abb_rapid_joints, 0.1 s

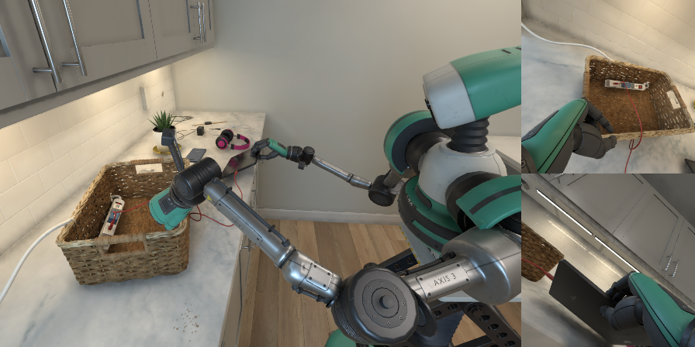R joints 2 26 30 99 103 -27 -72, 557 -477 991, 88 4 -46, 46 4 89, 1, tips 17 42 123, 21 58 126, 2 57 125, -12 56 121, -28 54 109. L joints 84 28 -54 68 74 -69 80, 683 69 1109, 2 -82 -57, -84 -32 43, 0, tips 15 -37 124, 16 -57 125, 6 -44 74, -10 -40 66, -21 -39 60. Torso joints 258. Base. Camera 444 627 1494, 7 -88 -47, -100 -8 1
T_ROB_R: MoveAbsJ [1.7,26.0,30.4,99.0,102.9,-26.8,-71.7], vmax, fine, tool0;
T_ROB_R: g_MoveTo 1.0;
T_ROB_R: Set_thumb [16.8,41.7,122.8];
T_ROB_R: Set_index [20.7,58.4,125.6];
T_ROB_R: Set_middle [2.4,57.0,124.6];
T_ROB_R: Set_ring [-12.2,55.7,120.9];
T_ROB_R: Set_little [-27.6,53.8,108.6];
T_ROB_L: MoveAbsJ [84.1,28.4,-53.7,68.2,74.4,-69.5,80.2], vmax, fine, tool0;
T_ROB_L: g_MoveTo 0.0;
T_ROB_L: Set_thumb [14.8,-36.8,124.3];
T_ROB_L: Set_index [16.2,-56.8,125.4];
T_ROB_L: Set_middle [6.3,-43.6,74.4];
T_ROB_L: Set_ring [-9.9,-39.9,65.9];
T_ROB_L: Set_little [-21.1,-38.9,59.8];
Set_torso [258.0];
Set_base [0.0,0.0,0.0];

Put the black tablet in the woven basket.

T_ROB_R: MoveAbsJ [-1.5,42.3,23.8,101.5,86.2,-18.2,-40.5], vmax, fine, tool0;
T_ROB_R: g_MoveTo 0.0;
T_ROB_R: Set_thumb [23.5,89.3,86.0];
T_ROB_R: Set_index [18.7,27.0,107.4];
T_ROB_R: Set_middle [4.6,42.8,117.3];
T_ROB_R: Set_ring [-11.7,49.6,118.6];
T_ROB_R: Set_little [-27.5,51.9,107.9];
T_ROB_L: MoveAbsJ [84.0,28.5,-53.6,68.3,74.4,-69.5,80.2], vmax, fine, tool0;
T_ROB_L: g_MoveTo 0.5;
T_ROB_L: Set_thumb [14.8,-36.5,124.3];
T_ROB_L: Set_index [16.1,-57.1,125.4];
T_ROB_L: Set_middle [6.2,-43.5,73.7];
T_ROB_L: Set_ring [-10.1,-39.9,65.4];
T_ROB_L: Set_little [-20.8,-38.9,59.9];
